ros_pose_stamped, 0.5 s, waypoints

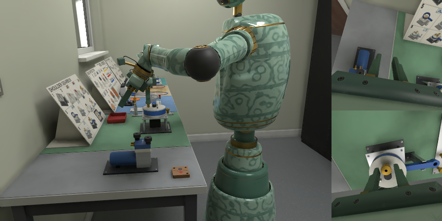R 472 34 966, 0 -1 -100, 32 -95 0, 35. L 477 347 1037, 56 13 -82, 24 -97 0, 28. Base. Camera 115 1210 1268, 21 -94 -28, -98 -21 -3
right_pose: {position: {x: 0.4717, y: 0.0338, z: 0.9665}, orientation: {x: 0.987, y: 0.161, z: -0.002, w: 0.003}}
right_gripper: {position: 0.0353}
left_pose: {position: {x: 0.4771, y: 0.3469, z: 1.0373}, orientation: {x: -0.947, y: -0.115, z: -0.297, w: 0.033}}
left_gripper: {position: 0.0282}
base: {forward: 0.0000, left: 0.0000, turn_left: 0.000}

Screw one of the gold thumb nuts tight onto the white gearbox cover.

right_pose: {position: {x: 0.4714, y: 0.0349, z: 0.9670}, orientation: {x: 0.764, y: 0.645, z: -0.002, w: 0.003}}
left_pose: {position: {x: 0.4771, y: 0.3468, z: 1.0375}, orientation: {x: -0.947, y: -0.115, z: -0.297, w: 0.034}}
base: {forward: 0.0000, left: -0.0001, turn_left: -0.001}
